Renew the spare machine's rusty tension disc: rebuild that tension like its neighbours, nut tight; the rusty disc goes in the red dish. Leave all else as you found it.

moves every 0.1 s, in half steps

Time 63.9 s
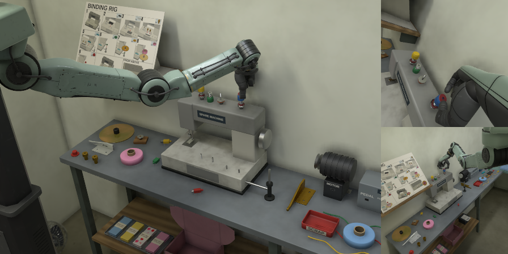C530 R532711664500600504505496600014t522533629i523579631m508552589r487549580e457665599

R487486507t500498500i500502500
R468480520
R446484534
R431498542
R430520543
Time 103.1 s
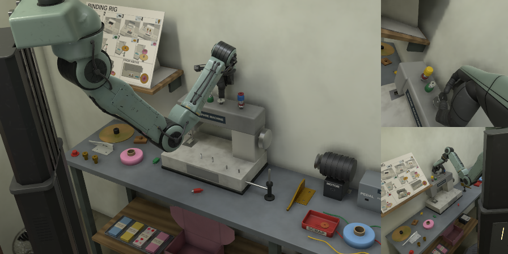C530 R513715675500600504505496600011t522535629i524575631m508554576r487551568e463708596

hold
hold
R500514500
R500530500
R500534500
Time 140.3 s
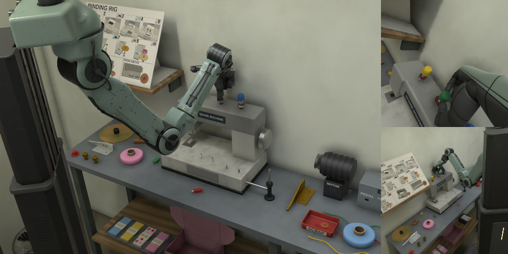C530 R513716675501600505516495599017t522530629i523581630m508552590r487548580e460710594

Rt500502500i500495500
Rt500503500i500495500
Rt500503500i501495500
Rt500503500i501495500
Rt500503500i500500499
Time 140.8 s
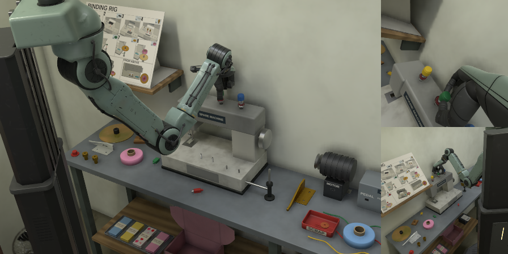C530 R513716675501600505516495599010t522534629i524575631m508552590r487548580e460710594

Rt501504498i501494497m500500498r500500499
Rt501511495i502488494m500499496r500500496
Rt502517492i504482491
R500500500500502500500m500500496r500500496
R499500498500528500500t502518492i503481490m500500496r500500497
R496500497498558501500m500500496r500500497
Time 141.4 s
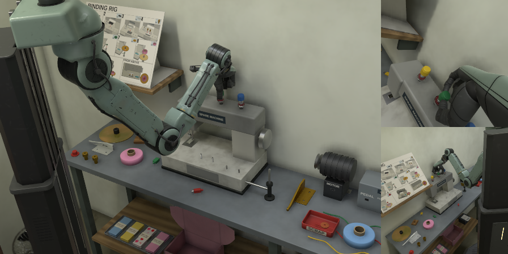C530 R514716675501600505525495597008t523536628i529574631m508552584r487548575e459710594

R495500498498572501500m500500496r500500497
R493500499500574500500m500500496r500501497
R495500498501574497500
R496500500499576498500t508518491m500501497r500501497
R497502499498576501500
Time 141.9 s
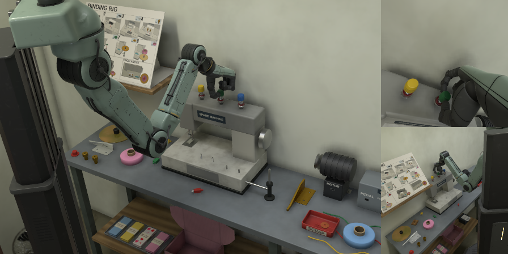C530 R513716674503600503582496558005t517537628i535572630m508552578r487549570e449713597

R498502501498572501500t508514495i493483490
R500500500499548498500t503505498i495490495m500499501r500500501
Rt500499500i499501500
Ri499502500
Rt501498500i501502500r500500501
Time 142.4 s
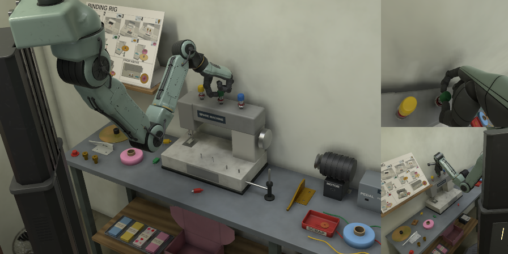C530 R512716674504600502596495526006t516537628i535573631m508552578r487550570e446712602

R502500499
Rt502497500i499504500m500500503r500499503
Rt504493501i492509500m500500507r500499505
Rt506493501i492508500m500500508r500499506
Rt504497500i493504500m500501507r500500505
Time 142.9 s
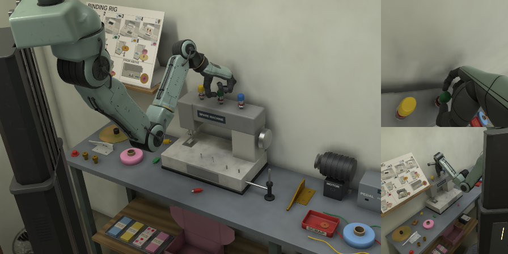C530 R513716674504600502597495526018t520529629i529581631m508551585r487548575e446712602

R500500500500496500500t502501500i495500500r500500504
R500500500500468500500
R502500499498434501500t500502500i497500500m500500501
R502500499500418500500
R503498501503418501500i499498500
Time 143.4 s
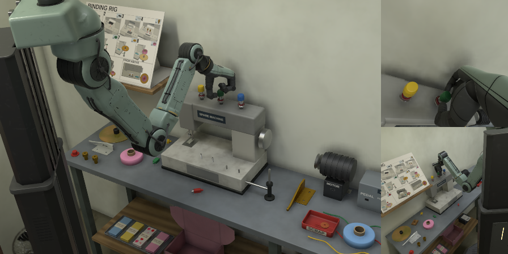C530 R513717675504600502578496563017t522531629i523582631m508552589r487548579e449713597

R503498501503446501500t500504500i500495500
R503500501503480501500t500504500i501494500
Rt500504500i501494500
R499500498500500500500t500498500i501494500
Rt500500499i500498499
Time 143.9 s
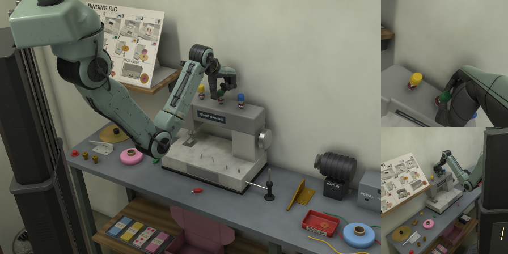C530 R513716675503600504560495580011t522534629i524575632m508552589r487548579e452713594

R500500500t501507496i501491495m500500498r500500498
Rt502515493i503485491m500500496r500500496
R499498498500502500500i503486493
R499498498500516500500t501509497i502490496m500500496r500500496
R497498499500532500500i502489495m500500496r500500497
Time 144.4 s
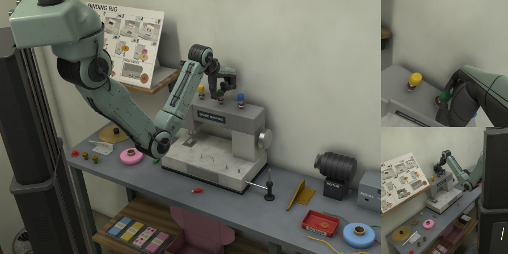C530 R513717675503600504564496577009t522535628i525574631m508552585r487548575e452713595

R497498499500540500500t502511495i502487493m500500496r500500497
R499500498500544500500t503513494i502485492m500500496r500501497
R497500499500544500500t504515493i502484491m500500496r500501497
R497498499500542500500i503483491m500500496r500501497
R497500499497544499500m500501497r500501497
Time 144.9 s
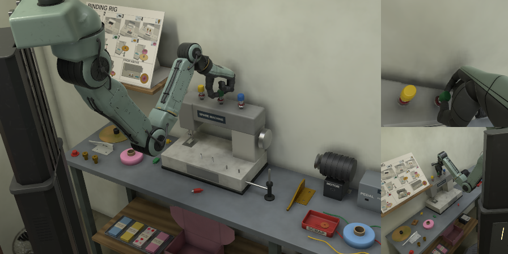C530 R513717674503600503589496546008t519536628i524574630m508552578r487550570e448713598

R497500502497544499500
R497500502500528500500
R498500501500512500500t507515493m500501499r500502499
hold
hold
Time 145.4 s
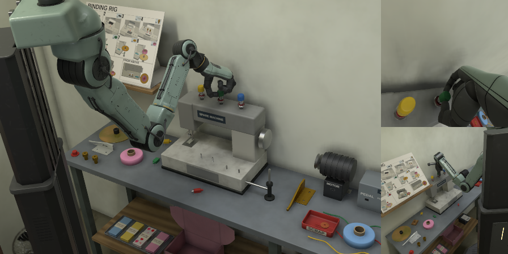C530 R513716674504600501597496526009t518536628i526574631m508554576r487552567e446711602

Rt505510496i500489495
Rt501502499i500498499r500499500
Rt500499500i501500500
Ri501501500
Rt501498500
R500500500t501498500i500501500
Rt501495500i500504500
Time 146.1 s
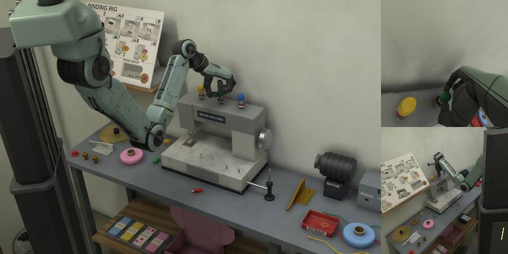C530 R513716674504600501597496525012t517534629i526576631m508554576r487551567e446711602

Rt502492500i498509499m500499506r500498505
Rt503495500i497508499m500498509r500499506
Rt503499500i497504500m500498509r500500508
R500494500t503501500m500500507r500499507
R500482500501500497500t502501500m500500505r500499506
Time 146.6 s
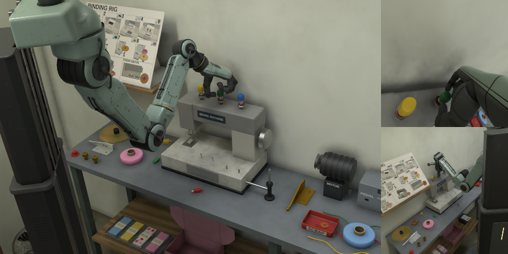C530 R512716674504600501597496525021t521528629i523584631m508552586r487550576e446711603

R497468495502500495500i500499500r500499503
R489452485501500493500
R480444472502500492500r500500501
R467454454503500489500
R463472445503500489500
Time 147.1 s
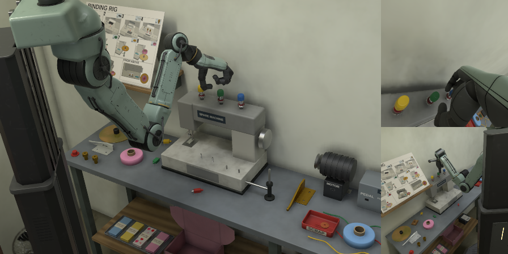C530 R509704668512599504596488525020t522529629i523584631m508552589r487549580e444712602

R470484455501500493500
R483490473500500496500
hold
R500502500
hold
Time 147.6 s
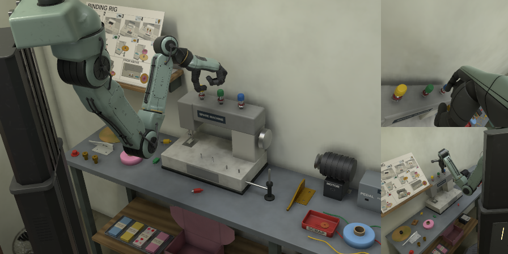C530 R504702662516599505595483525020t522529629i523584631m508552589r487549580e441715598

R499500498
hold
hold
hold
hold
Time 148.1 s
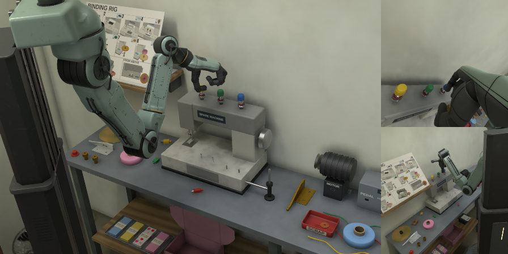C530 R504702662516599504595483525020t522529629i523584631m508552589r487549580e441715598

hold
hold
hold
hold
hold
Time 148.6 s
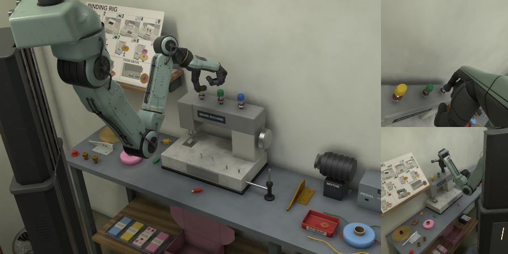C530 R504702662516599504595483525020t522529629i523584631m508552589r487549580e441715598

hold
hold
hold
hold
hold
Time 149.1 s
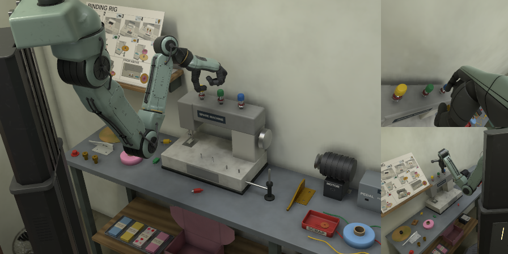C530 R504702662516599504595483525020t522529629i523584631m508552589r487549580e441715598

done
